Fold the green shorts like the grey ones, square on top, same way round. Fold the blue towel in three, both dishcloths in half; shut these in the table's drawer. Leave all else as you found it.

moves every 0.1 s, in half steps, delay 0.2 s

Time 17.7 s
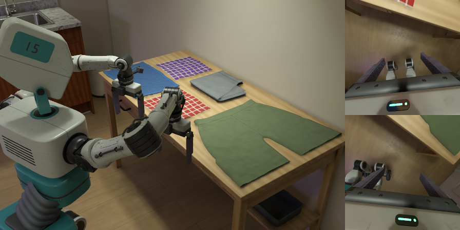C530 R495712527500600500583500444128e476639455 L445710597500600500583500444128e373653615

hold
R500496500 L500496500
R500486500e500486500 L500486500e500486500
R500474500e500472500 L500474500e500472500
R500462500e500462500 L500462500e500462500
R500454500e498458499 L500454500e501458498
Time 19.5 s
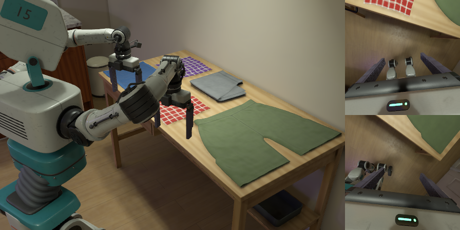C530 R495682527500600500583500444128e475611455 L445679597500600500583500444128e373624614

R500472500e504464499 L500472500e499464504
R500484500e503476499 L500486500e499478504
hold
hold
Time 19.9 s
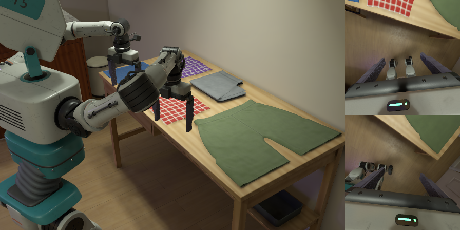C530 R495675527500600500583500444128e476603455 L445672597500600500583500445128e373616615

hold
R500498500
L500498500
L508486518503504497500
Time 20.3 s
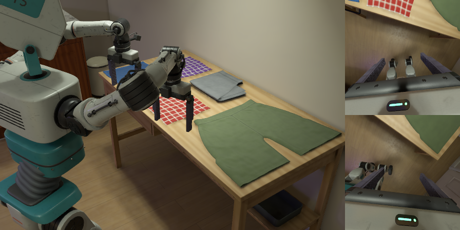C530 R495675527500600500583500444128e476602455 L445672597500600500583500445128e373615615

L521464548510510489500
L530450569514514484500
L532446576517514483500
L534444576517514483500
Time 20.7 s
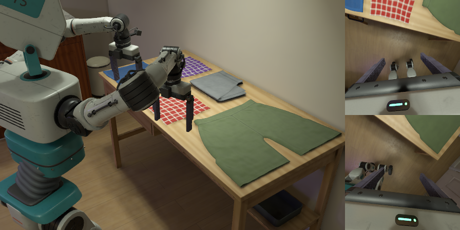C530 R495675527500600500583500444128e476601455 L448667603505600505580499440128e373614615

L535444574517514483500
L533444574517514483500
L533442574517514483500
L535442574517514483500
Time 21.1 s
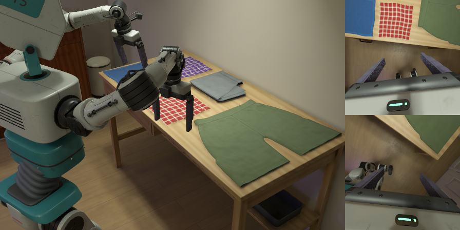C530 R495675527500600500583500444128e476601455 L456655620519597515573497432128e371611614

L535444574517514483500
L535444574517516483500
L535444574517516483500
L533442572517514483500
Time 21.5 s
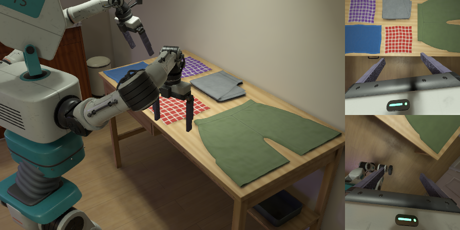C530 R495675527500600500583500444128e476601455 L463643636533591524564497424128e371608612

L533442572517514483500
L527454555514510486500
L513478528509504493500
hold
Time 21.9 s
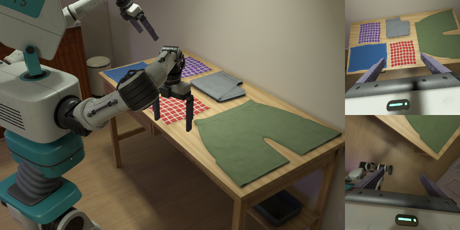C530 R495675527500600500583500444128e476601455 L469631652546584530555499417128e375608608

hold
L502500501500500500500
hold
L501500498
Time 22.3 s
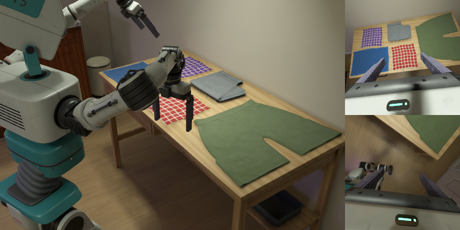C530 R495675527500600500583500444128e476601455 L470629654548582531554500416128e376608607

hold
hold
B500500496
B500500490
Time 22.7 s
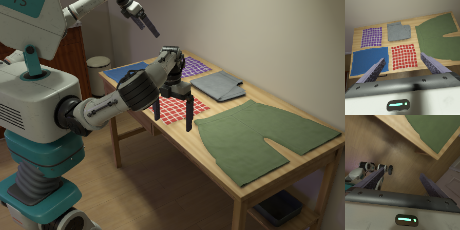C530 R495675527500600500583500444128e476601455 L470629654548582531554500416128e376608607

B501500483
B502500476
R501500498 L503500499 B502500468
B502500461
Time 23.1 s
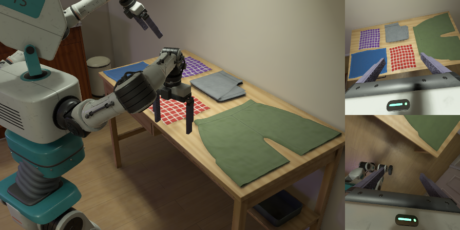C530 R496675523500600500581500441128e474601452 L475629650549582529551500414128e379608607

L501500496 B502500455
B502500450
B502500444
B503500439
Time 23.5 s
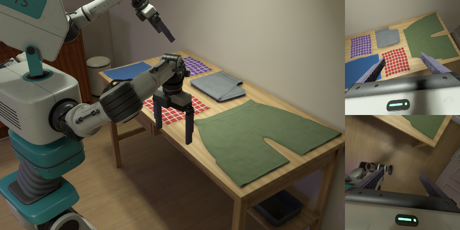C530 R496675508500600500573500432128e466602441 L492629636552582523540500408128e390608605

R499500497 L501500498 B503500434
L503500499 B503499430
B504499426
R501500498 B504500423
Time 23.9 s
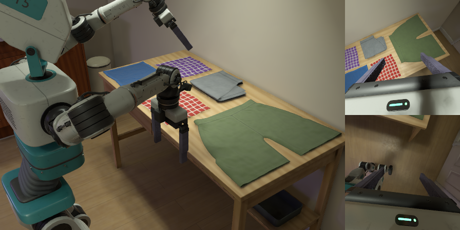C530 R492675484500600500559500419128e451602425 L513630612556582513522500402128e406608601

B504500420
B504500418
L499498497 B504500417
B504500417
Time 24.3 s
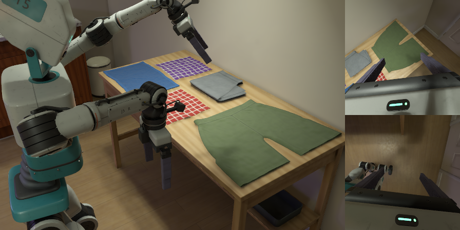C530 R482675457500600500538500408128e429602410 L532630576557582499498500400128e425608590

B504499417
B504499417
B503500418
B503500420
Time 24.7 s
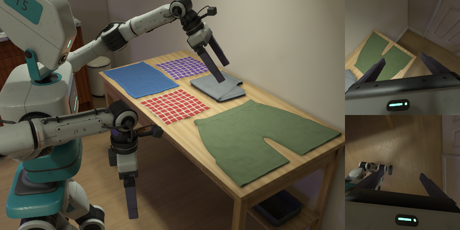C530 R464675432500600500513500401128e401602399 L543629534555582485473500404128e443608575

B504500423
B504500426
B503500429
B503499434
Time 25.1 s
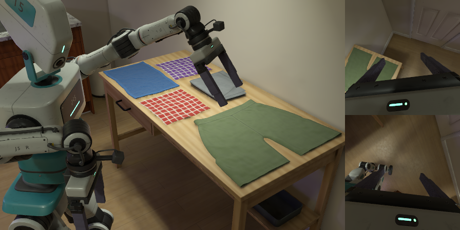C530 R439675411500600500487500401128e365602397 L542629488549582471448500414128e458608552

L499498502 B503499438
B503500443
R502500501 B502500449
B502500456
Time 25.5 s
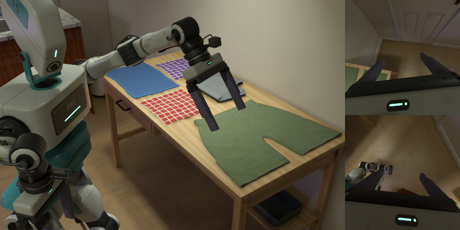C530 R420675401500600500470500405128e348602399 L535629460543582463435500424128e463608539

B502500462
L502500501 B502500468
R502500501 B501500474
B501500482
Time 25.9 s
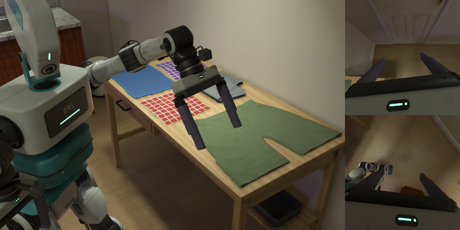C530 R406675396500600500458500409128e332602404 L527629440538582457425500434128e466608527

R502500501 L501500503 B500500489
B501500496
B509500500
B522500501
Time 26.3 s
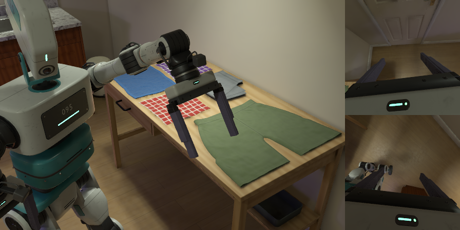C530 R400675395500600500453500412128e326602407 L523629433536582456422500437128e467608522

B536500500
B547500499
B555500499
B560500500
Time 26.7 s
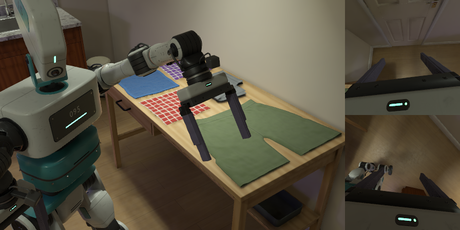C530 R410675390500600500453500412128e334602403 L533629428536582455422500437128e474608518

B560500500
B556500500
B548500500
B537500500
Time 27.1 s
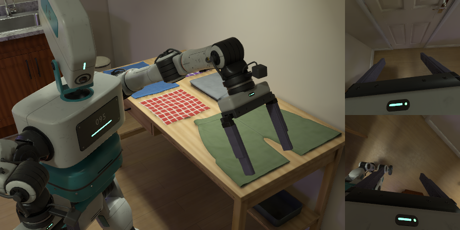C530 R433675377500600500453500412128e356602391 L556630415536582456422500437128e497608506

B524500500
B511500500
B502500504
B499500512
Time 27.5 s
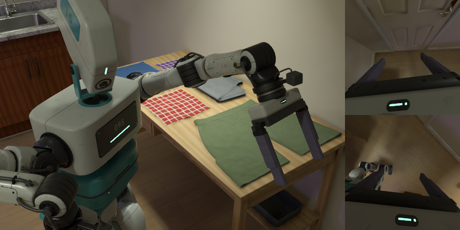C530 R446675371500600500453500412128e371601383 L569630408536582456422500437128e512608498

B501500522
B503500531
L506502502 B505500540
R502500501 B506500548
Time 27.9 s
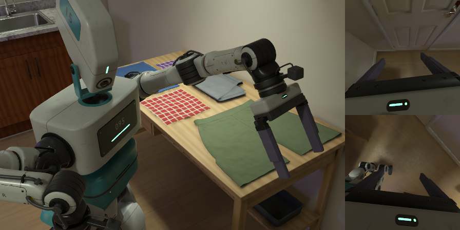C530 R452675372500600500457500410128e376601381 L573629415538582457425500434128e512608501

B506500555
B506501562
L499500502 B507501568
R501498503 B508500572
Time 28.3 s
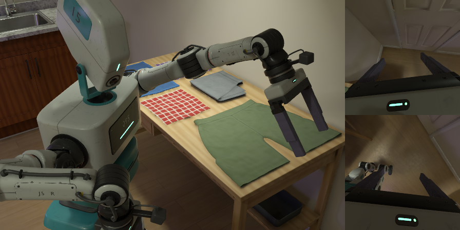C530 R473675377500600500472500404128e395601375 L586629438544582464436500423128e513608513

L501500503 B508500576
B508501579
B508501580
B508501581
